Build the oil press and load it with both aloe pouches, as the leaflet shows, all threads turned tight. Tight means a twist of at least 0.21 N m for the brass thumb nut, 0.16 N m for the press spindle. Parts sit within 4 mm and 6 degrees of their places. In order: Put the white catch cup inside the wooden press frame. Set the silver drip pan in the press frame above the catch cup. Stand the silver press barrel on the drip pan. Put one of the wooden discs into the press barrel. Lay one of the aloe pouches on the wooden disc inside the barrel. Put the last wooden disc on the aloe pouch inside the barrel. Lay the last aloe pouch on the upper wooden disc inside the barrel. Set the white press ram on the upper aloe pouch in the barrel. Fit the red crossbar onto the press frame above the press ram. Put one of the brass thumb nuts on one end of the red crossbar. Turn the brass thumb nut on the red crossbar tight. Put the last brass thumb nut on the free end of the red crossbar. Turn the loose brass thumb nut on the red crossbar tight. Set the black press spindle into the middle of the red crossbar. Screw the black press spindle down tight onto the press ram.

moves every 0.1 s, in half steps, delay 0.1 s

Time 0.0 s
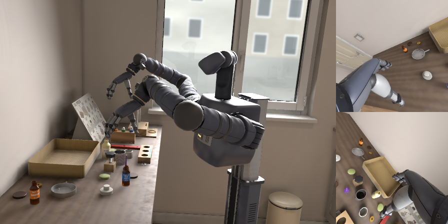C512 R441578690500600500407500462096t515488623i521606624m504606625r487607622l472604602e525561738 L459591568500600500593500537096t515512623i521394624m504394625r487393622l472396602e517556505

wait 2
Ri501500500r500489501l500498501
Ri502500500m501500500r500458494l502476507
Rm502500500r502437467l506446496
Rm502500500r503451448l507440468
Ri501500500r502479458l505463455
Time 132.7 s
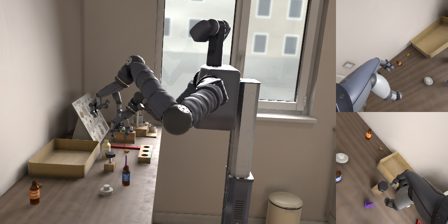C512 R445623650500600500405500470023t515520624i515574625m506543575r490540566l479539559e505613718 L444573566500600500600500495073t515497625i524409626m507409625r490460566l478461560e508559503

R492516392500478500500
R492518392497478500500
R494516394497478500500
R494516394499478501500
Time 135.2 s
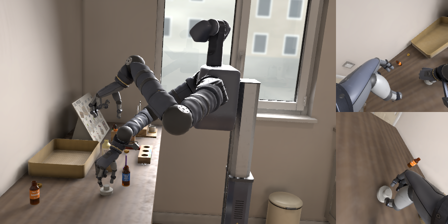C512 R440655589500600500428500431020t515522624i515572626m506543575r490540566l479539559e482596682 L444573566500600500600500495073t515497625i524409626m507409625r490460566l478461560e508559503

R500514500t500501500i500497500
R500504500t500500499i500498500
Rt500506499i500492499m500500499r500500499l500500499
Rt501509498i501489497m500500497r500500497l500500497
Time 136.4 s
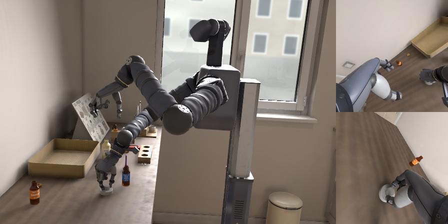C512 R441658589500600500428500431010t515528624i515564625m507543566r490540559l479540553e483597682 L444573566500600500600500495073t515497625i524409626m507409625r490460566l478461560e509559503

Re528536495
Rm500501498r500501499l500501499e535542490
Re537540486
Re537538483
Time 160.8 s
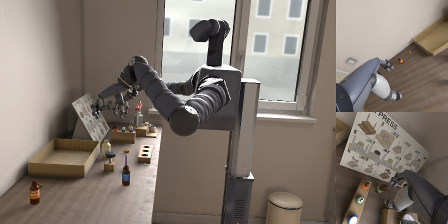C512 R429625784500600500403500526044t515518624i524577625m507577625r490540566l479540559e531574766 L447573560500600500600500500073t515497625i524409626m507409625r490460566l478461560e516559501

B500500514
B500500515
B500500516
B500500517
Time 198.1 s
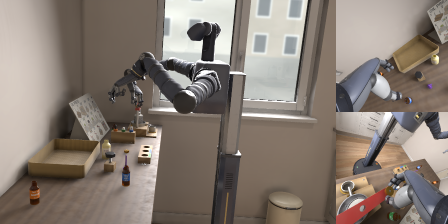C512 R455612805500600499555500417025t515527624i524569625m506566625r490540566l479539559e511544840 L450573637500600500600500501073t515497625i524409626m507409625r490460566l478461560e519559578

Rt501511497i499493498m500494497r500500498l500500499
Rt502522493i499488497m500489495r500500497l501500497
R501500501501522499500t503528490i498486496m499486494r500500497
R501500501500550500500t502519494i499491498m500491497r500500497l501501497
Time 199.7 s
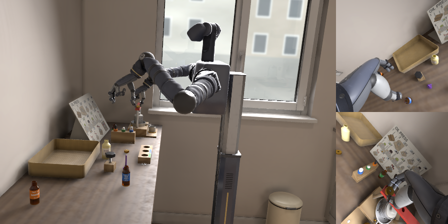C512 R456612805500600500401500485019t513530623i524566625m506563624r490542556l478541551e548552849 L450573637500600500600500501073t515497625i524409626m507409625r490460566l478461560e518559579

R499500496503582500500
R497500497501586501500
R497500497501592501500t508526489e411476489 Le500498500
R497500497501600499500
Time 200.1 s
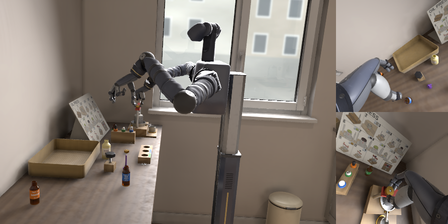C512 R456612805500600499412500548019t513530623i524566625m506563624r490543556l478541551e536549848 L451573637500600500600500501073t515497625i524409626m507409625r490460566l478461559e518559579

R496500499501608499500
R494500497501610499500e377474455
R494500497503610497500 Le500500500
R494500500503610497500
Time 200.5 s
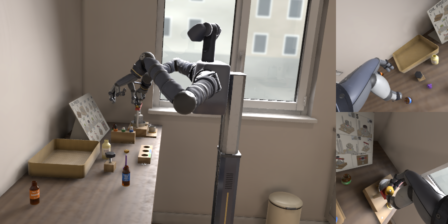C512 R456612805500600499474501597019t514530623i524566625m506562624r490543556l478541551e512543840 L451573637500600500600500501073t515497625i524409626m507409625r490460566l478461560e518560579

R494500500501608499500
R496500501501596499500
R496500501501578499500t506522493i498489497m500492497e461492471
R494500503501546499500t503509498i499496499m500497499
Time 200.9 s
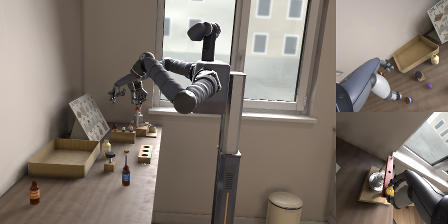C512 R456612804500600500543500590020t514529623i524566625m506562624r490543556l478541551e500543833 L451573637500600500600500501073t515497625i524409626m507409625r490460566l478461560e518559578

Rt500499500i500501500m500501500
R497500503t501498500i500502500m500502500
Rt501497500i500503500m500503500
Rt501497500i500504500m500503500
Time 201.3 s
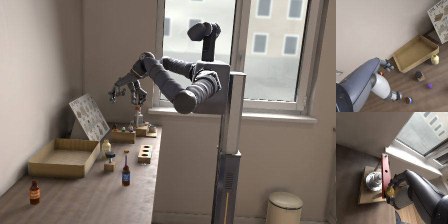C512 R456612804500600500550500587026t513526624i524568625m506565625r490543556l478541551e499542832 L450573637500600500600500501073t515497625i524409626m507409625r490460566l478461560e518559578

Rt501495500m500506500r500499502l500499503
R500500500500496500500m501506500r500498506
R501500499500472500500t501498501r500499504l501498504
R500500500500442500500m500501501r500497504l501499504e520492514
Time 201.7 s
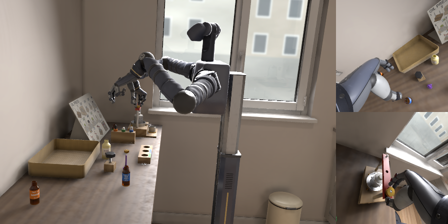C512 R456612804500600500542500591035t514522624i524571625m506572625r490541560l478540554e500542833 L450573637500600500600500501073t515497625i524409626m507409625r490460566l478461560e518559579

R501500501500414500500m500500501r500498504l501499504
R501500501500396500500l500500504e558494536
R501500501499390501500r500500502l500500502
R500498500499388501500r500500502l500500501
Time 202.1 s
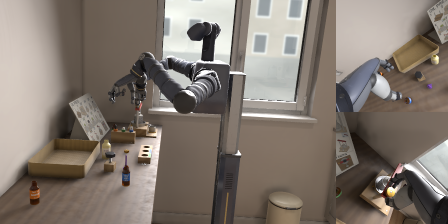C512 R456613805500600500470500595035t515522625i524571625m506572626r490539564l478539559e512542840 L450573637501600500600499501073t515497625i524409626m507409625r490460566l478461560e518559578

R500498500500388500500r500501501
R501500501500388500500r500501501
R501500501499394501500
R500500500499402501500
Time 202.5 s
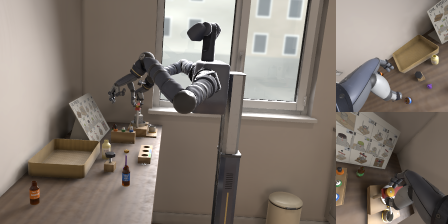C512 R456612805501600500409501542035t515522625i524571625m506572626r490540566l479539559e537548848 L450573637500600500600500501073t515497625i524409626m507409625r490460566l478461560e518559579

R499500501499410501500
R499500501499418501500
R499500501499424501500
R497498503499426501500
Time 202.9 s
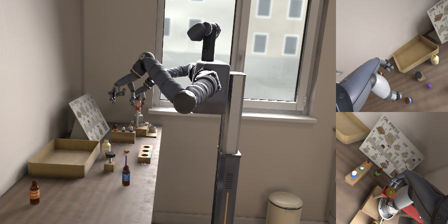C512 R456612804500600501402500480035t515522625i524571625m506572626r490540566l479539559e548552849 L450573637500600500600500501073t515497625i524409626m507409625r490460566l478461560e518559578

R499500501500428500500
R499500501500428500500
R499500501500424500500
R500498500500420500500
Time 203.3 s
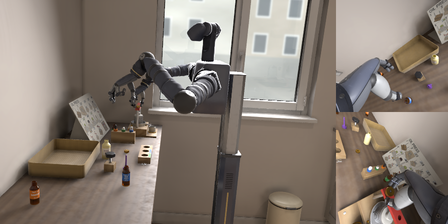C512 R455612805500600501427501431035t515522625i524571625m506572626r490540566l479539559e544551849 L450573637500600500600500501073t515497625i524409626m507409625r490460566l478461560e518559578

R499498499500416500500
R499500499500408500500e425478487
R501502499499396499500
R500500497500388500500e398474471
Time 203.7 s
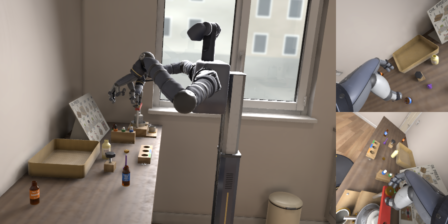C512 R455612805500600501489501401035t515522625i524571625m506572626r490540566l479539559e529547847 L450573637500600500600500501073t515497625i524409626m507409625r490460566l478461559e519559578

R500500497499386501500t500502500i500499501m500498500
R499498499500398500500t500506500i500496501m500494500
R501500499501416499500i500495500
R501500501501446499500t500505500i500493500m500494500e458492477
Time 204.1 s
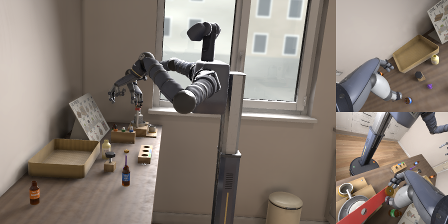C512 R455612804500600500560500420026t515526625i524568626m506567626r490540566l479539559e510544840 L450573637500600500600500501073t515497625i524409626m507409625r490460566l478461560e518559578

Rt500500499i500493500m500494500
R501500501500496500500t500502499i499498499m500499499
Rt501515496i498493497m500494497r500500499l500500499
Rt503527492i498489496m499490495r500500497l501500497
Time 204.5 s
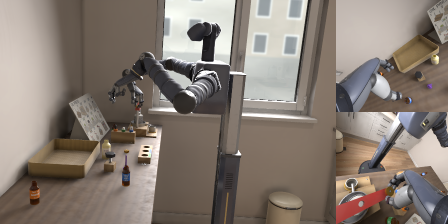C512 R455612804500600500567500426023t515527624i524565625m506564625r490540566l478539559e508543838 L450573637500600500600500501073t515497625i524409626m507409625r490460566l478461560e518559579

R500500500500522500500t504532488i498485495m499486494
R500500500500554500500t504530489i498484495r500500497l501501497
R503500500500582500500i498483495m500486494r500500497
R503500500501600501500t504525491i498486495m500489495r500500497l500500498e586510536
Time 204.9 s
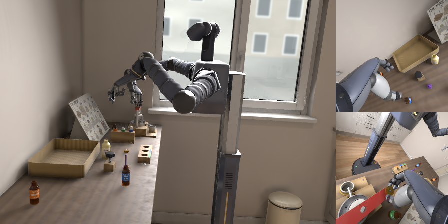C512 R455612805500600500537500407020t514529624i524565625m506563625r490540562l479540556e516545842 L450573637500600500600500501073t515497625i524409626m507409625r490460566l478461560e518559579

R503500500500610500500t504524492i498488496m500490496r500500497l500500498
R503500500500614500500t505527490i497486495m500488495l500500498
R503500500500604500500t505530488i498485495m500487494r500501497l500501498
R504500499499592501500l500501498
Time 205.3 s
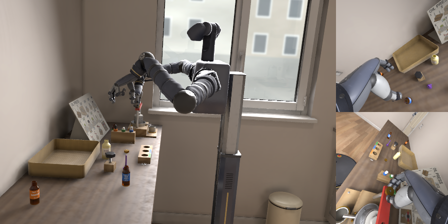C512 R455612805501600501458501409020t514529624i524565625m507563625r490540558l479540553e537548848 L450573637501600500600499501073t515497625i524409626m507409625r490460566l478461560e518559578

R503500497499584501500t506530488
R503500497500580500500i497485495m499486494r499501499l500501499
R503500497500576500500l500501499
R501500496501572501500
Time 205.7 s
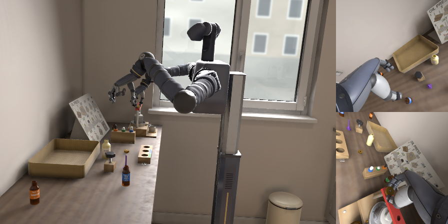C512 R456612805501600500413500450020t514529624i524565625m507563625r490542557l478542551e548551849 L450573637500600500600500501073t515497625i524409626m507409625r490460566l478461560e518559578

R501500496501572501500i497484495r500502499
R501500496500574500500
R501500496500576500500
R501500496501584499500
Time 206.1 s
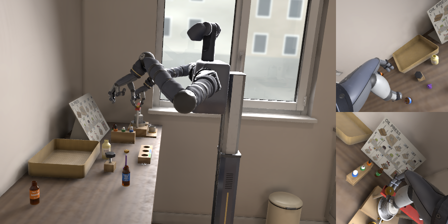C512 R456612805500600499400500504020t514529624i524565626m507563625r490543556l478542551e547551849 L450573637500600500600500501073t515497625i524409626m507409625r490460566l478461560e518559578

R500500497501590499500
R499502496501598499500e401478485 Le500498500
R499500496501606499500
R497500497504612499500
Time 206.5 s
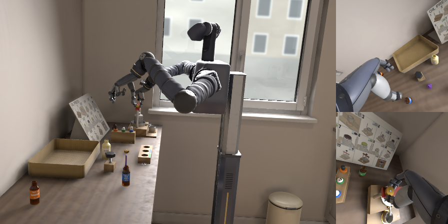C512 R456612805500600498428501570020t514529624i524565626m507563625r490543556l478542551e528547847 L451573637500600500600500501073t515497625i524409626m507409625r490460566l478461559e519559578

R497502497503614497500e377476452
R497500497501614499500
R497500500501614499500t507530488e413490451
R497500500503604497500
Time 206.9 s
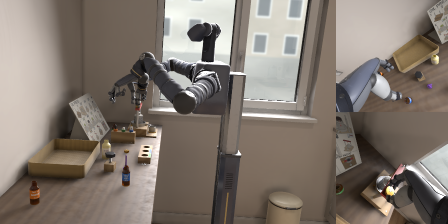C512 R456613804499600499506501600020t514529624i524565626m507563625r490543556l478542551e506544837 L450573637500600500600500501073t515497625i524409626m507409625r490460566l478461560e518559579

R497500500503588497500e449496466
R497500500501560499500t503516495i499492497m499493497e469490477
R497500503500528500500t499500500i500499500m500501500
Rt499498500i500501500m500502500
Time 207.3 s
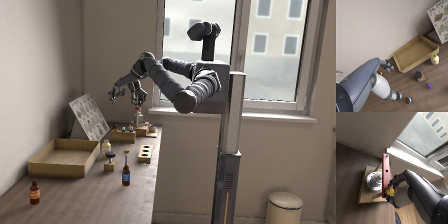C512 R456613804500600500549500587022t515528624i524566626m506564625r490543556l478542551e500543833 L450573637500600500600500501073t515497625i524409626m507409625r490460566l478461560e519559578

Rt500498500i500503500m501503500
Rt500497500i500504500m500503500
Rt500494500i500506500m500506500r500499502l500499501
Rt501495500r500500504l501497503
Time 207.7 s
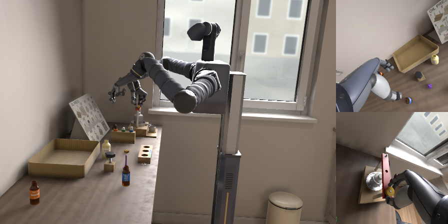C512 R456613804500600500550500587031t514524624i524570626m507568625r490543556l478542551e500543833 L450573637500600500600500501073t515497625i524409626m507409625r490460566l478461560e519559578

Rt501498500i499502500r500499504l500499504
Rr500497504l500499503
R501500499500482500500r500497504l500501504
R500500500500454500500r500499505l501499504
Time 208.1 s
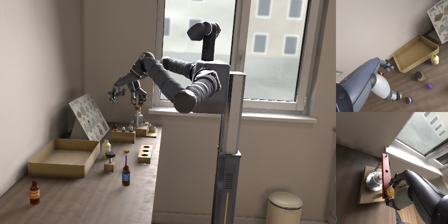C512 R456613804500600500545500589035t515521624i523572626m507571625r490540562l478540556e500543833 L450573637500600500600500501073t515497625i524409626m507409625r490460566l478461560e519559578

R500500500500426500500l501499504e527488516
R501500501501406499500r500500502
R501498501500396500500r500500501
R501498501500394500500
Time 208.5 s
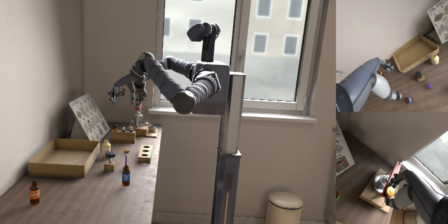C512 R456613804500600500480500598035t515522624i523572626m507571625r490540566l479539559e510542839 L450573637500600500600500501073t515497625i524409626m507409625r490460566l478461560e518560579

R501500501500394500500e597516545
R500502500500394500500
R500500500499398501500
R501500501499400501500
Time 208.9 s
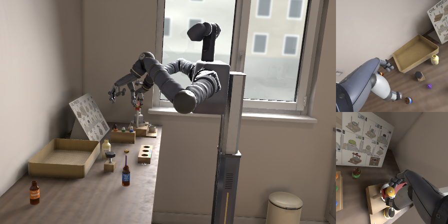C512 R456613804501600500416500555035t515522624i523572626m507571625r490540566l479539560e532547848 L450573637500600500600500501073t515497625i524409626m507409625r490460566l478461560e518559578

R500500500499406501500
R499500501499414501500
R499500501499420501500
R497500503499424501500
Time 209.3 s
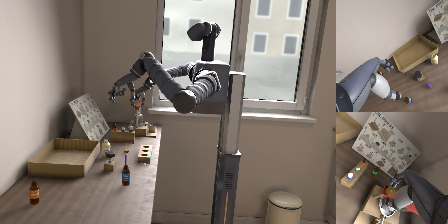C512 R456613804500600501400500491035t515522624i523572626m507571625r490540566l479539560e547552849 L450573637500600500600500501073t515497625i524409626m507409625r490460566l478461560e518559578

R499500504500426500500
R500500503500426500500
R500500500499426501500
R497500500499424501500
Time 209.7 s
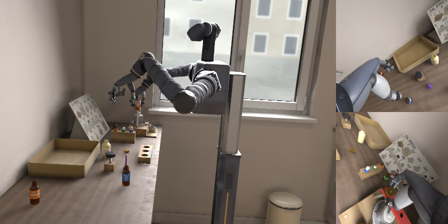C512 R456613805500600500420500440035t515522624i523572626m507571625r490540566l479539560e547552849 L450573637500600500600500501073t515497625i524409626m507409625r490460566l478461560e518559578

R499498499500422500500
R499498499500412500500
R499500499500402500500e419478487
R499500499500398500500
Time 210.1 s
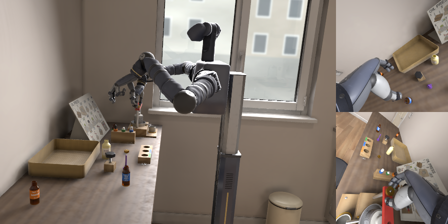C512 R456613805500600500474500404035t515522624i523572626m507571625r490540566l479539560e533548848 L450573637500600500600500501073t515497625i524409626m507409625r490460566l478461560e518559578

R499500499500396500500t500504500i500496500m500497500e405476472
R501500499499408499500t500505500i500494500m500495500
R500498497500426500500t500505500i500494500
R501500499500456500500t500505500i500494500m500495500
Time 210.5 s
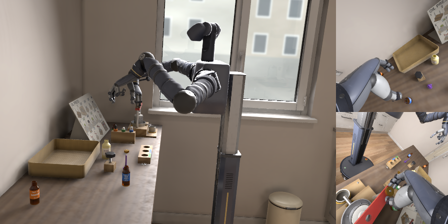C512 R455613804500600499540499408026t515526624i523567626m507567625r490540566l479539560e516545842 L450573637500600500600500501073t515497625i524409626m507409625r490460566l478461560e518559578

R501500501500484500500t500501500i500494500m500495500
Rt500499499i500498499m500495500
Rt500502499i500496499m499500500
R501502501501504499500t501514497i499492498m499496498r500500499l500501499
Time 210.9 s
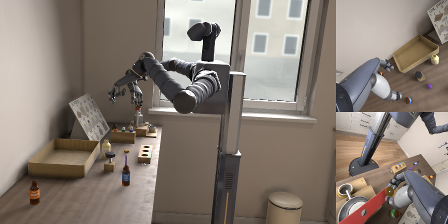C512 R456612804500600499547499412024t515525624i524565626m506564626r490540566l479539560e514545841 L450573637500600500600500501073t515497625i524409626m507409625r490460566l478461560e518559578

R500502503501528499500t502525493i498487496m499491496r500500497l500500497
R501500501500556500500t504532488i497482494m500486494l501500497
R503500500500584503500m500487494r500500497l501501497e575506527
R503500500501602501500r500500497l501501497
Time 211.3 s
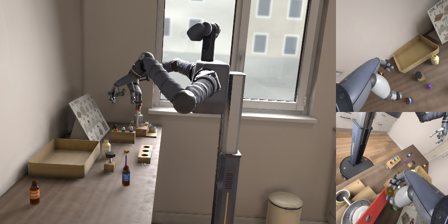C512 R455613805500600500510500400019t514529624i524564626m506562625r490540563l479539556e523546845 L450573637501600500600499501073t515497625i524409626m507409625r490460566l478461560e518559578

R503500500500606500500r500500497
R503500500499602501500r500500497l500500498
R503500500499594501500
R504500499500582500500i498482493r500501497l500500498
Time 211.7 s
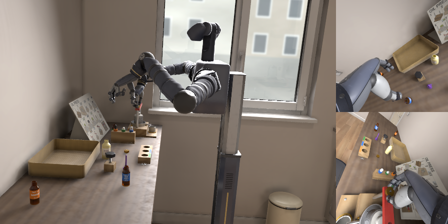C512 R456613805500600500439500421019t513529624i524564626m506563625r490540559l479540553e542550849 L450573637501600500600499501073t515497625i524409626m507409625r490460566l478461560e518559578

R503502497500576500500
R503502497500574500500
R503500497500572500500t508530488i496483494r499501499l500501499
R503500497500572500500
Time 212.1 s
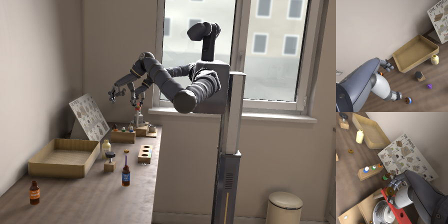C512 R456613805500600500406500465019t512529624i525563625m506563625r490541557l479540552e549552849 L450573637500600500600500501073t515497625i524409626m507409625r490460566l478461560e518559578

R503502497500572500500
R503502497501572499500t509530488r500502499l500501499
R501500499503558500500
R500500497501538501500
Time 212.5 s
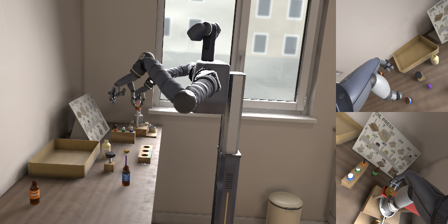C512 R456613805500600500401500514019t511529624i524564626m506563625r490543556l478542551e545551849 L450573637500600500600500501073t515497625i524409626m507409625r490460566l478461560e518559578

R500500500500520500500t512530488i497482493m499485493
R500500500
hold
hold
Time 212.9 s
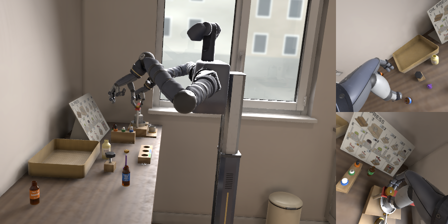C512 R456613805499600500403499523019t511529624i525563625m506563625r490543556l478542551e543550849 L450573637500600500600500501073t515497625i524409626m507409625r490460566l478461560e518559578

R500500500500520500500t514530488
R499500499500540500500
R499500499501548499500
R499500499501546499500t515531488
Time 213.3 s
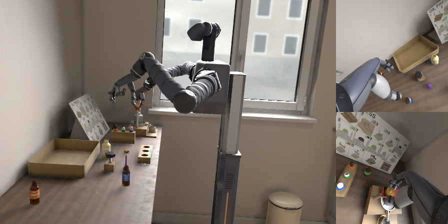C512 R456613805500600500410500544019t511529624i525563625m506563625r490543556l478542551e537549848 L450573637500600500600500501073t515497625i524409626m507409625r490460566l478461559e518559578

R499500499500536500500
R499500499500524500500t517531487e472488494 Le500498500
R499500499500514500500
hold
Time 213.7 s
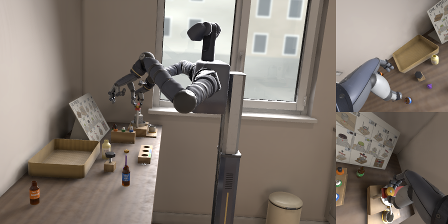C512 R456613805500600500420500560019t510529624i525562625m506563625r490543556l478542551e531548847 L450573637500600500600500501073t515497625i524409626m507409625r490460566l478461560e519559578

hold
R499500499500520500500t519532486i496482493
R499500499500538500500
R499500499501544499500
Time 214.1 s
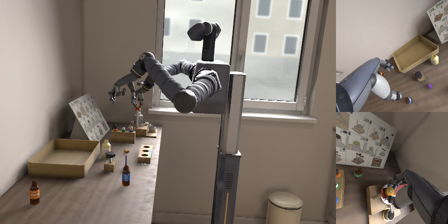C512 R456613805499600500429499570019t510529624i525562625m506563625r490543556l478542551e527547846 L451573637500600500600500501073t515497625i524409626m507409625r490460566l478461560e519559578

R499500496501542499500
R499500496500534500500
R496500496500526500500i495479492m500488495
hold
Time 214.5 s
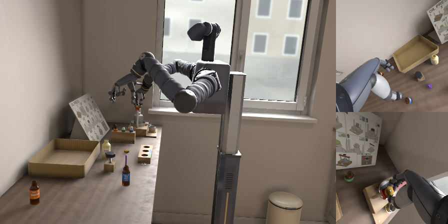C512 R456613805500600501448499585017t510530623i526564626m506560624r490543556l478542551e519546844 L451573638500600500600500501073t515497625i524409626m507409625r490460566l478461560e519559578

R496498496500506500500
Ri493478491
R493500496
Rt513524492i495482494m499491496
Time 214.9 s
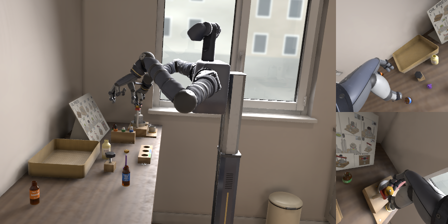C512 R457613805500600501449499586017t511530623i523564626m506559623r490543556l478542551e519546844 L451573638500600500600500501073t515497625i524409626m507409625r490460566l478461560e519559578

Rt505508498i501493498m500499499
Rt498499500i505500500m500504501
R490500493500498500500t499498500i502501500m501505501
R492500494500494500500t500497500i502502500m500505501
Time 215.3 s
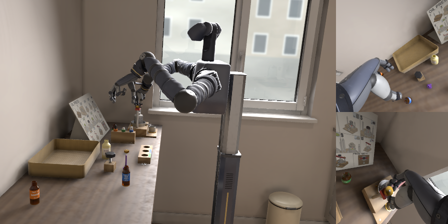C512 R456613805500600501450499586021t508528624i526566626m506562624r490543556l478542551e518546844 L451573637500600500600500501073t515497625i524409626m507409625r490460566l478461559e519559578

R496498496500480500500t502497499i501504499m500504500
R497498497497462500500t505494500i499507499m500508500r500498503l500498504
R500500500499446499500t506494501i498505500m500508501r500497504l500499503
R501500501500436500500t505503501i497495500m500499501r500498509l501498508
